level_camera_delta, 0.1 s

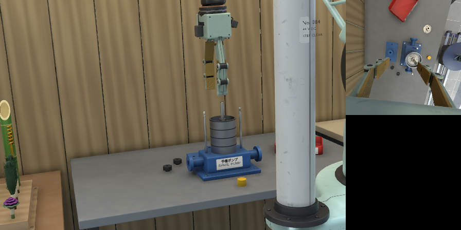R 129 254 1575, 0 100 2, 25 2 -97, 106. Camera 536, -1 21 98, 100 6 0

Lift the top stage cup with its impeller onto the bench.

R511512458498500500500
